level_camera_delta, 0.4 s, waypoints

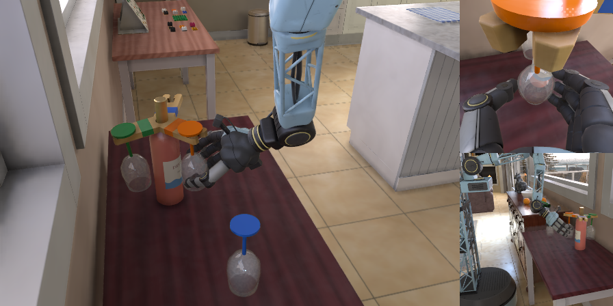R -79 565 809, -78 58 21, 18 -11 98, 66, tips 0 -47 176, 30 37 178, 0 43 178, -30 36 178. Camera 695, 0 54 84, 100 0 0

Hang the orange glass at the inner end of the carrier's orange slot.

R500508502499500500486t500509499i500497499m500493499r500497499
